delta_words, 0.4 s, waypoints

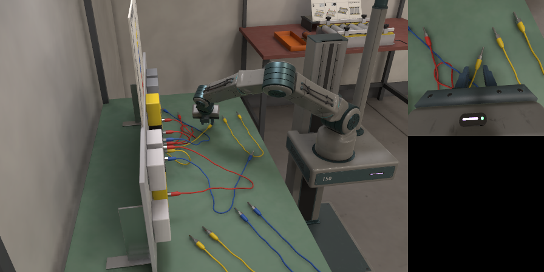R -3 775 1393, 5 82 56, 100 0 -9, 32. Base. Camera 821, -1 52 85, 100 2 0

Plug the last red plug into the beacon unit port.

R left 4 up 8 away 4 ccw 2 B500500500
